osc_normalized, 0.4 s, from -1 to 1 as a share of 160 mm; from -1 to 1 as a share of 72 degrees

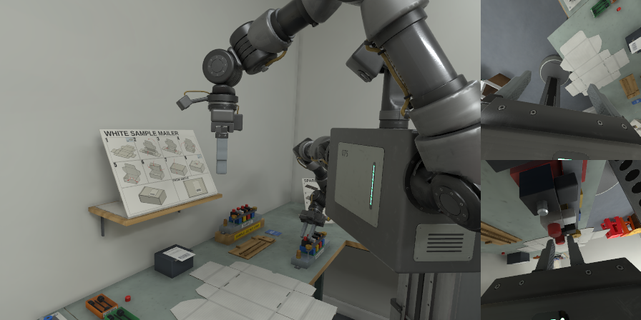R 49 -577 107, 46 54 -70, -77 64 -1, 25. L 457 9 517, 0 0 -100, 0 -100 0, 110. Camera 467 640 605, -8 -99 -12, -100 8 3

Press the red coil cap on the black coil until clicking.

[0.004, -0.003, 0.061, -0.024, 0.017, 0.000, 0.55, 0.000, 0.000, 0.000, 0.000, 0.000, 0.000, -1.00]
